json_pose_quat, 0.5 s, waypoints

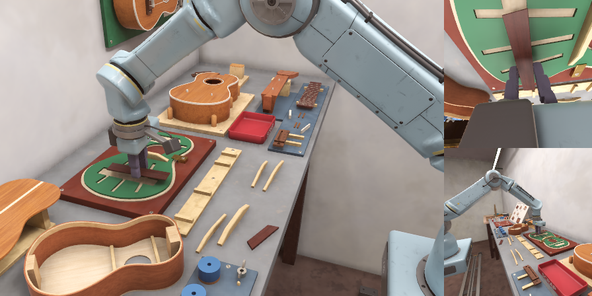R 670 -48 49, 1 -4 -100, 6 -100 4, 24. Base. Camera 282 548 488, 29 -82 -49, -94 -34 2
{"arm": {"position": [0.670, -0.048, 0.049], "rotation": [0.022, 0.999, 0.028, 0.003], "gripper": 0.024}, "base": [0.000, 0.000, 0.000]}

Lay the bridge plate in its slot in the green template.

{"arm": {"position": [0.696, -0.046, 0.039], "rotation": [0.000, 1.000, -0.001, -0.002], "gripper": 0.019}}
